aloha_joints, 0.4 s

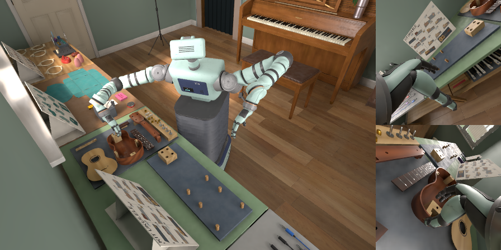R joints 51 76 -15 95 129 -90 -13, 569 -329 71, 0 0 -100, 46 89 0, 54, tips 13 6 105, 20 73 105, 5 73 105. L joints 63 131 -38 124 135 -51 16, 472 360 201, 0 0 -100, -94 35 0, 81, tips 13 10 103, 18 -89 104, 3 -90 105. Torso joints 90. Base. Camera 1336 504 1003, -68 -32 -66, -38 92 -7
[1.108, 2.285, -0.671, 2.159, 2.356, -0.887, 0.275, 1.00, 0.013, 0.010, 0.103, 0.018, -0.089, 0.104, 0.003, -0.090, 0.105, 0.882, 1.318, -0.257, 1.652, 2.244, -1.567, -0.234, 0.67, 0.013, 0.006, 0.105, 0.020, 0.073, 0.105, 0.005, 0.073, 0.105, 0.090, 0.000, 0.000, 0.000]

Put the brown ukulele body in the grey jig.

[1.106, 2.284, -0.671, 2.159, 2.354, -0.886, 0.275, 1.00, 0.013, 0.010, 0.103, 0.018, -0.089, 0.104, 0.003, -0.090, 0.105, 0.842, 1.287, -0.258, 1.648, 2.197, -1.532, -0.270, 0.67, 0.013, 0.006, 0.104, 0.020, 0.073, 0.105, 0.005, 0.073, 0.105, 0.090, 0.000, 0.000, 0.000]
